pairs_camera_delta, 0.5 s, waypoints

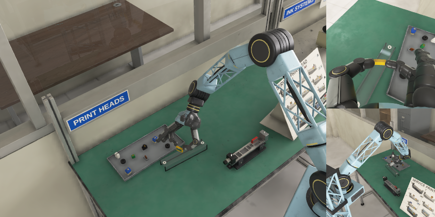R 75 178 1547, -33 94 6, -84 -33 43, 26, tips 0 -27 159, 30 99 175, 0 22 160, -30 99 175. Base. Camera 1279, -8 -73 -68

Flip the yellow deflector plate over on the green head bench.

position x=-1 y=+8 z=+7 rotation rx=-8.3 ry=-13.1 rz=-7.8 grip=-15 thumb thumb_x=+0 thumb_y=+5 thumb_z=-3 index index_x=+0 index_y=+0 index_z=+0 middle middle_x=+0 middle_y=-7 middle_z=-3 ring ring_x=+0 ring_y=-4 ring_z=+1 | base forward=+0 left=+0 turn_left=+0.0
